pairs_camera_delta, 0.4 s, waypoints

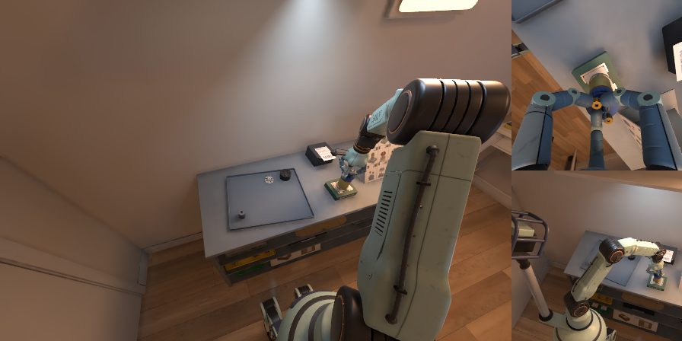R 408 17 771, 1 66 75, 67 -56 49, 13, tips 0 -14 131, 13 7 132, -13 7 131. Base. Camera 1515, 0 -67 -74

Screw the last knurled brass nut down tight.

position x=+0 y=+0 z=+0 rotation rx=+0.0 ry=+11.3 rz=+12.5 grip=-13 thumb thumb_x=+0 thumb_y=+12 thumb_z=-7 index index_x=-16 index_y=-9 index_z=-13 middle middle_x=+15 middle_y=-8 middle_z=-11 | base forward=+0 left=+0 turn_left=+0.0
